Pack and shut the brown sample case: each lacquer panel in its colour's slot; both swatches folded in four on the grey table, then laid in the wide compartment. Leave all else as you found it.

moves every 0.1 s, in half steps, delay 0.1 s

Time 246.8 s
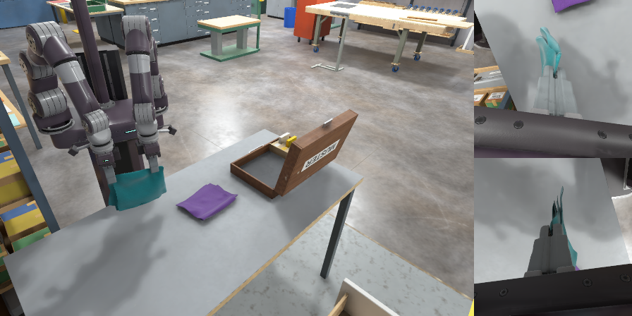C535 R392673457500600500457500590003e360559483 L426672473500600499542499409003e418558513

B498511504
B497520508
B495528511
B494536514
B493544517
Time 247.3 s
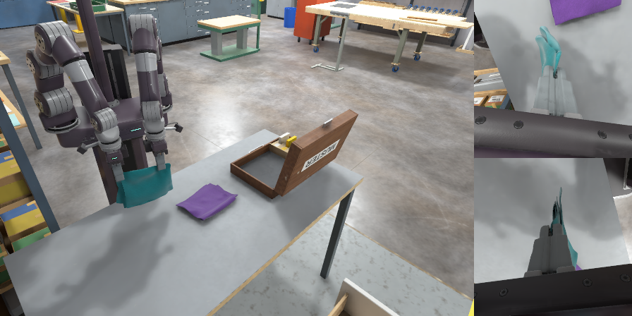C535 R402673464500600500455500589003e372559491 L436672480501600499545499411003e429558523

B491550520
B490555522
B489560523
B488564525
B488567526
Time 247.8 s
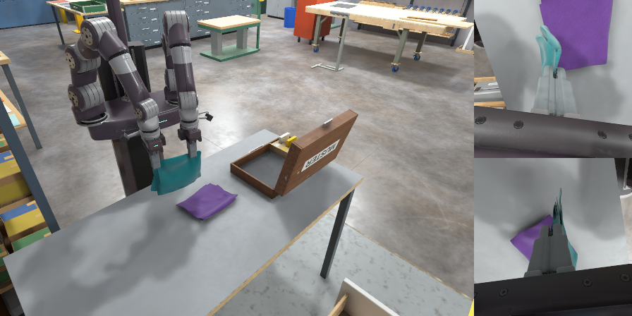C535 R432673485500600500448500585003e401558510 L464672504501600499552499414003e455558547

B488569527
B487569527
B487568527
B488567526
B488564525
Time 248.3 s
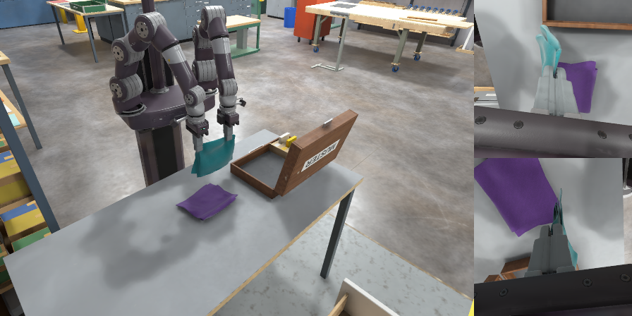C535 R469673516500600500439500579003e435558538 L499672538500600499560499420003e485558580

B489560523
B490555522
B491549520
B493543517
B494536513
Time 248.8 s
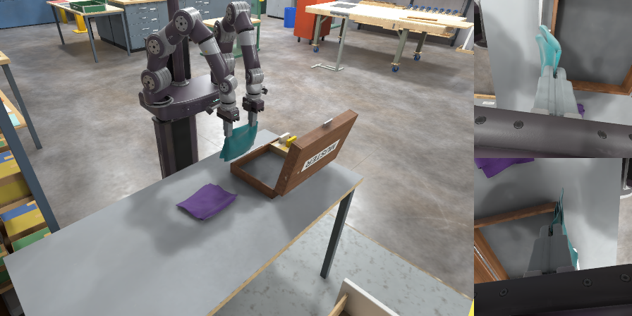C535 R495672544500600500433500574003e459559561 L523672568500600499567499425003e505558607

B495528510
B497519508
B499510505
hold
hold
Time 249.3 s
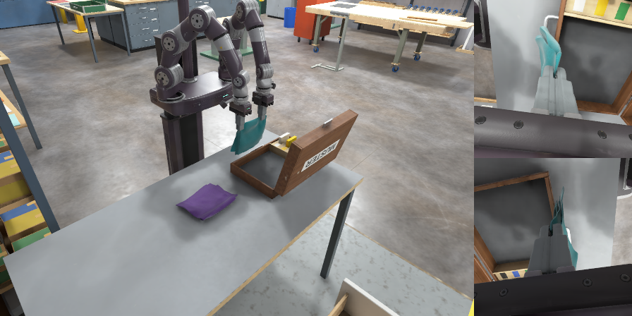C535 R505672554500600500431500572003e466559568 L532672580500600499569499427003e511558615

hold
hold
hold
hold
hold
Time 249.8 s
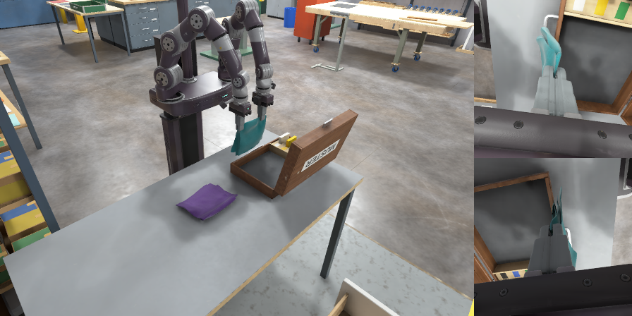C535 R504672554500600500431500572003e466559568 L532672579501600499569499427003e511558615

hold
hold
hold
hold
hold
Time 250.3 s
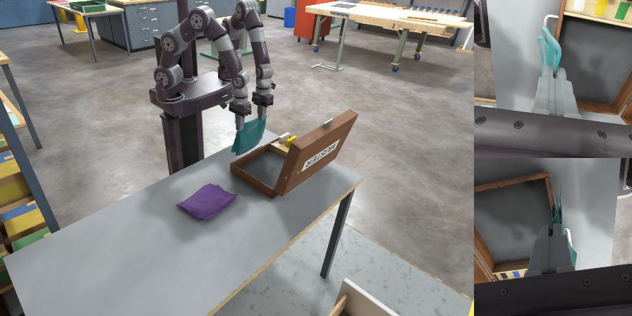C535 R504673554500600500431500572003e466559568 L532672579501600499569499427003e511558615

hold
hold
hold
hold
hold
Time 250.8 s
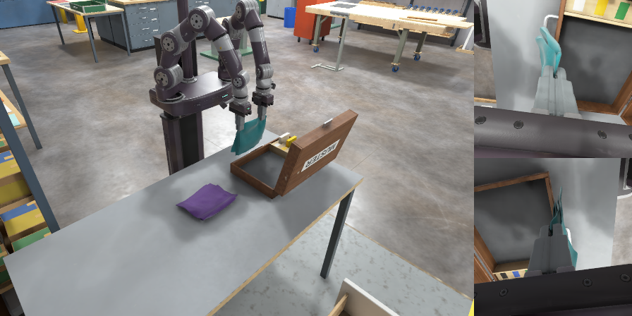C535 R504673554500600500431500572003e466559568 L532672579501600499569499427003e511558615

hold
hold
hold
hold
hold
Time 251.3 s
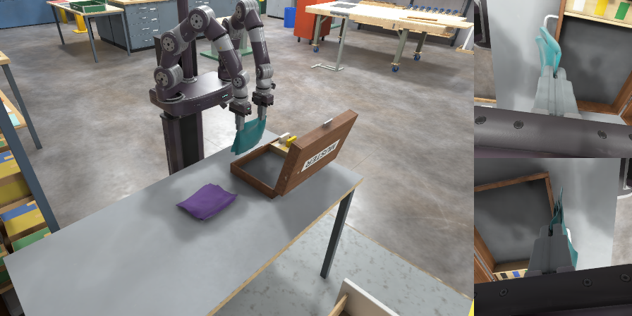C535 R504673554500600500431500572003e466559568 L532672579501600499569499427003e511558615

hold
hold
hold
hold
R512522492 L510522492
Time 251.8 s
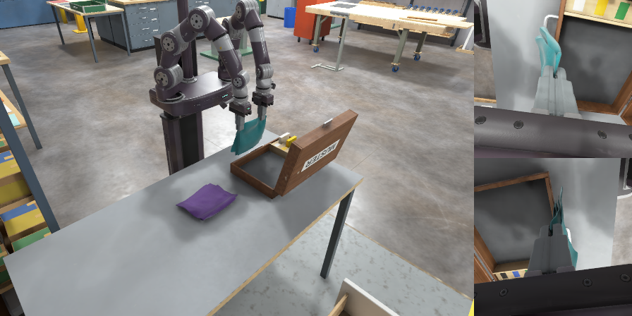C535 R504673554500600500431500572003e466559568 L532672579501600499569499427003e511558615

R527546483 L525546483
R539560469498500498500 L539560469
R547564460 L547564460496500498500
R552564452494502496500 L552564454494500496500
R552558446492502492500 L552560448494500494500
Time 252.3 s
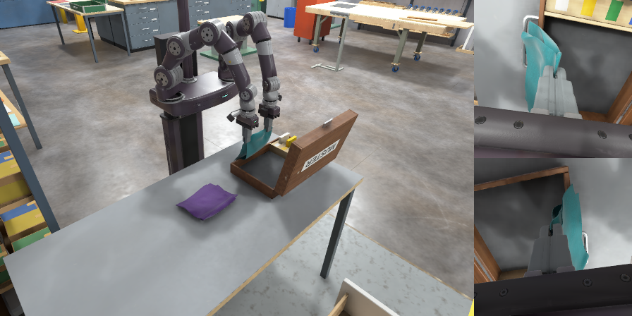C535 R515688545500600499431501573003e479573561 L542687570501600498569498427003e521571603

R550556446492500492500 L550556448492500492500
R548556446492500492500 L548556448492500492500
R548558448 L548558450492500494500
R546558452494500494500 L546560452494500494500
R544558454494500494500 L544558454494500494500
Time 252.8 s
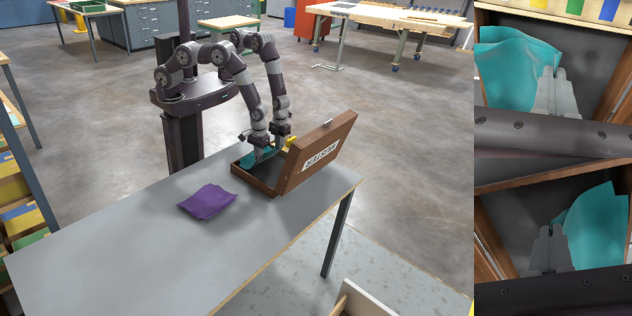C535 R529704531505600494432508573003e488591553 L556703556506600494568492427003e530590594

R544558454494500494500 L544558454494498494500
R542556455494500494500 L542556455494498494500
R540550457494500494533 L539550459494500496533
R531532463 L533534465
R525514473 L525516473
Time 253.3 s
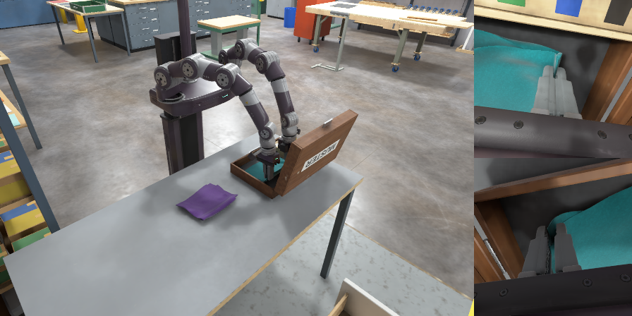C535 R539718519508599491432512572037e492610547 L567717545508599491568488428033e535608588

R519498481 L519498479
R512484486500500500500 L512484486500500500500
R502458494 L504458496
R494434506500500500530 L494434506500500500530
R485412517504500504500 L485410515504500502500
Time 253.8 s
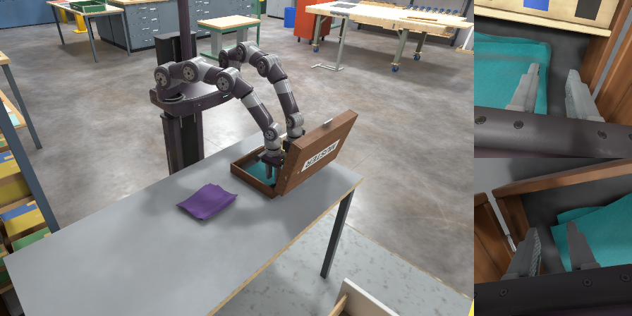C535 R542711516508599491432512572051e491607547 L569710542508599491568488428065e535605589

R479400523508500506500 L479402523508500506500
R479412523508500508500 L479412523510500508500
R481436521508500508500 L483436521510500508500
R490466514506500506500 L492466512506500506500
L496488504
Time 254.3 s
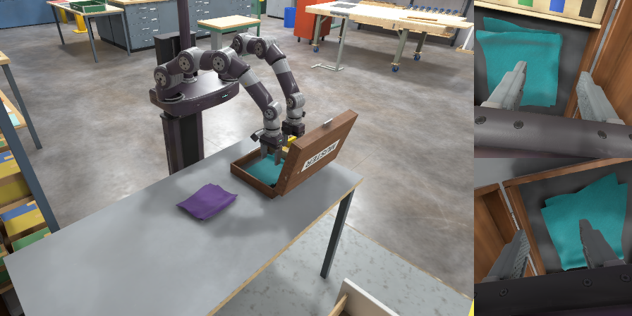C535 R538692521503600497431505573066e488591550 L565691547503600497569496427066e533590593

L498498502
hold
hold
B499495501
B498486502
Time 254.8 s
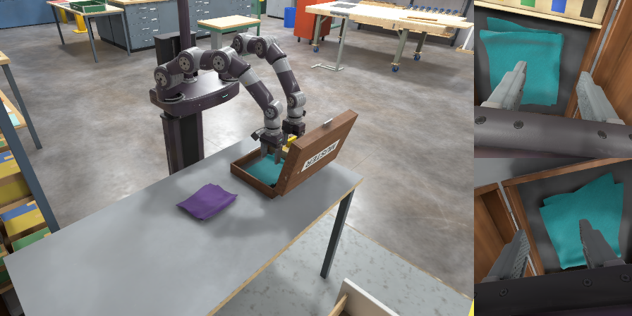C535 R538692521502600497431504573066e487592549 L565691547502600497569496427066e532590592

B496476503
B495467503
B493459504
B492451505
B491444506
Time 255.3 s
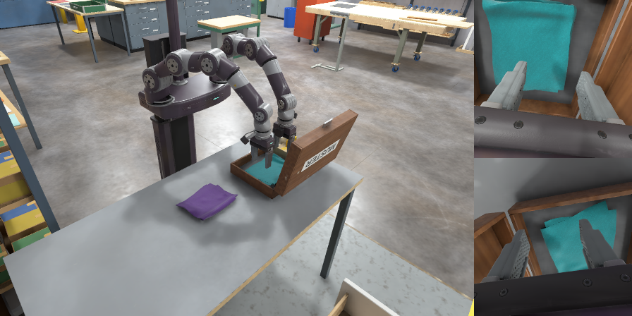C535 R523692511502600497430504572066e472592538 L550691537502600497570496428066e516589582

B491439507
B490436508
B490433508
B490432507
B490433507
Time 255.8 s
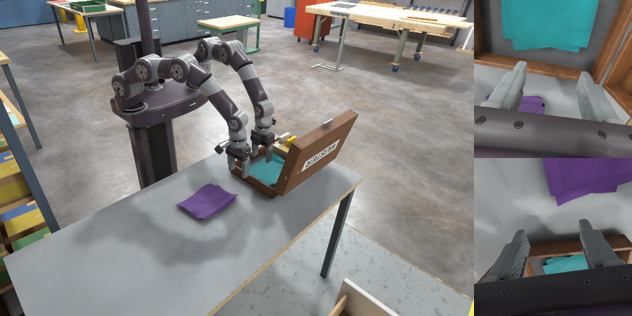C535 R498692492503600497428504570066e446592519 L524691519502600497572496430066e489590564

B489435507
B490439507
B491445506
B492451506
B494458505
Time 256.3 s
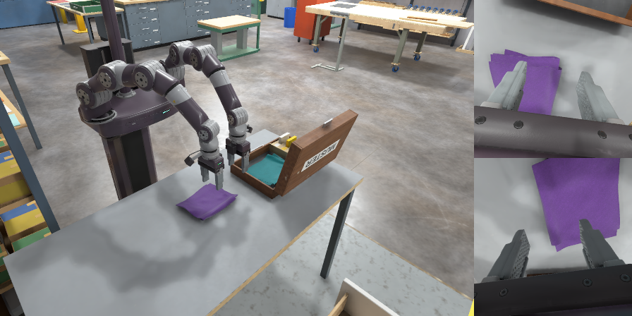C535 R474692475503600498427504568066e423592500 L500691502503600498573496432066e464590546

B495467504
B496476502
B498486501
hold
hold
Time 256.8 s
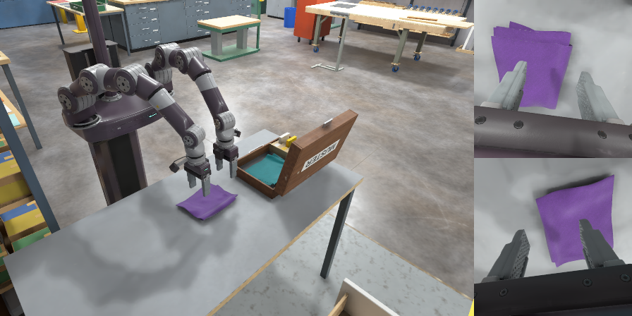C535 R466692468503600498426504567066e415592493 L492691496503600498574496433066e456590540

hold
hold
hold
hold
hold
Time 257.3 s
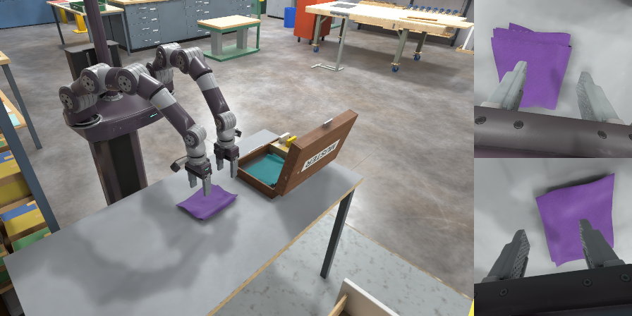C535 R467692469503600497426504567066e415592493 L492691496503600498574496433066e456590540

hold
R508522496500500500496 L508524498498500502496
R516550491 L518550493496502504500
R525576485500502500500 L530574487496502504500
R527586483 L535586485494502504500
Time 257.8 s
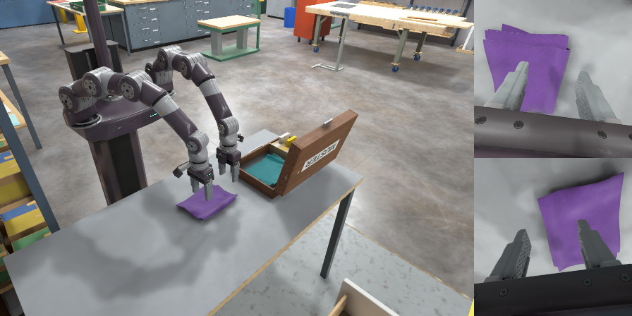C535 R470702467502600498426503568062e418603492 L496701495500600496573497432062e460600538

R523584485 L526584489494500504500
R514574491 L516572495496500502500
R506560496 L508560498496500500500
R500548498 L502548500
R498528500500502498500 L500526500
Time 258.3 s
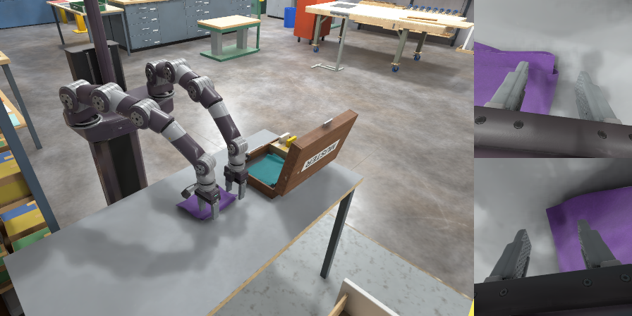C535 R474721464502600498427503568062e420624490 L501720493497600493573497432062e465619537

L498508500
R498498500
hold
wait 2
R498498500 L498498500
hold
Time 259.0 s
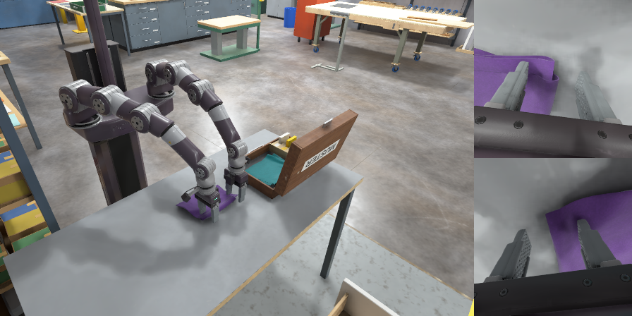C535 R474722464502600498427503569062e420626490 L501721493498600492573496432062e465620537

R498498500 L498498500
hold
hold
hold
R496502500 L498502502
R496508500 L498506502
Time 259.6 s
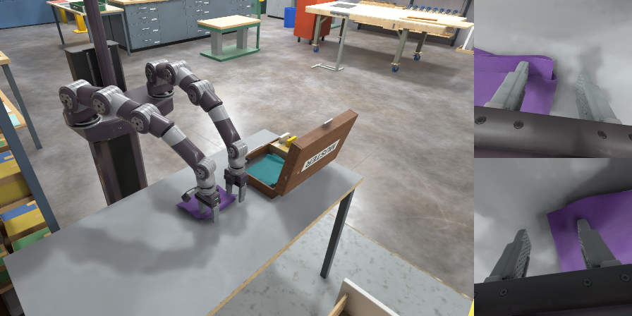C535 R475722464503600498427503569062e420627490 L501721492498600492573496432062e465621537

R498510502 L498510500
R498508502 L498508500
R498508502 L498508500
R498508500 L498510502
R498510500 L498512502
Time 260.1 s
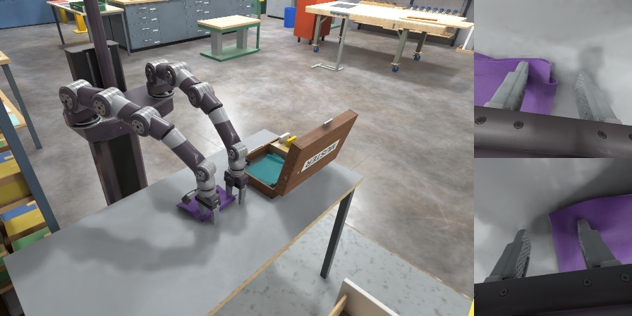C535 R475725464502600498427503569062e420630490 L501723492498600493573497432062e465624537

R498496500 L498498500
hold
R498498500
L498498502
hold
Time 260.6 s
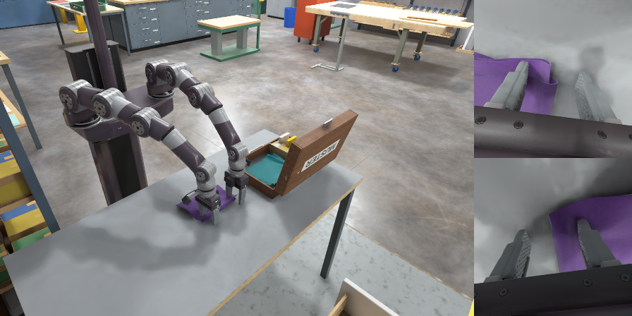C535 R475725464502600498427503569062e420630490 L501723492497600493573497432062e465623537

hold
R498500502 L498502502
R498504502 L498504502
L498506502
R496504500500500500460 L498506502500500500460
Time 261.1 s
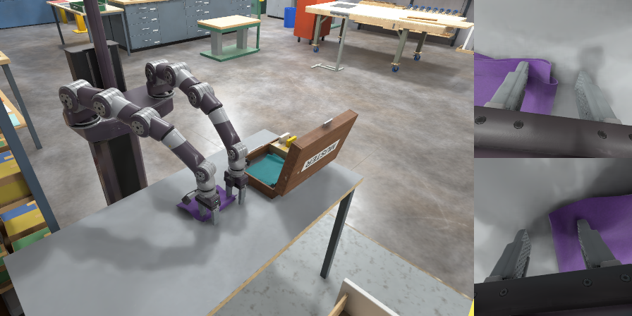C535 R475725464502600498427503569062e420630490 L501723492498600493573497432062e465624537

R498506500500500500460 L498508502500500500460
R498506502498500500460 L500508500498500498460
R498506500498500498468 L500508500498500498490
R498504500 L498506502500500500494
R498498500500500500500 L498500502500500500494
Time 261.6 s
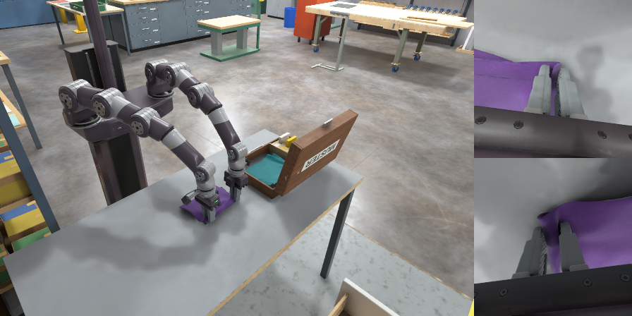C535 R475725464503600497427504569003e420630490 L501724492498600492573496432009e465624537

R498492502 L498494502500500500495
R498492502
R496492502
L496496502
L496496502500500500490
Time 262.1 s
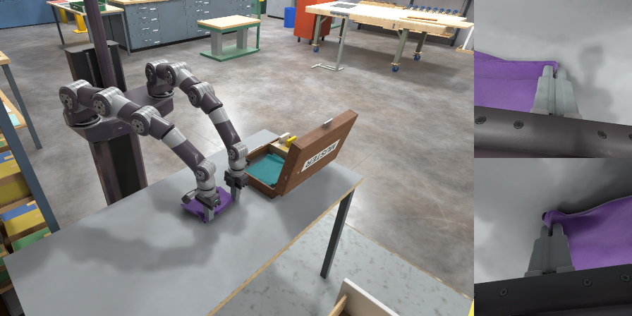C535 R475724464503600497427504568003e420628490 L501723492498600492573496432003e465623537

hold
hold
R496472504502500502500 L496470502506500498500
R490444508504500504500 L490442506510500496500
R471420521504498504500 L471420519510502496500
R451412536 L449414536510500496500
